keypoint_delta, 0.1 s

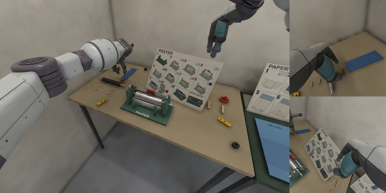R 283 186 509, -1 100 0, 13 0 99, 15, tips 21 33 153, 23 83 155, 9 54 93. L -184 474 829, 18 97 16, 91 -10 -41, 24, tips 21 -27 153, 22 -89 155, 8 -54 93. Base. Head 8 41. Camera 1359, 0 66 75, 100 0 0

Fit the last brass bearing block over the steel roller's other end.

R502507502502500502502500493t500500500i500499499m500500500 L500500501495501501503501498t500500500i500501500m500500501 B500500500
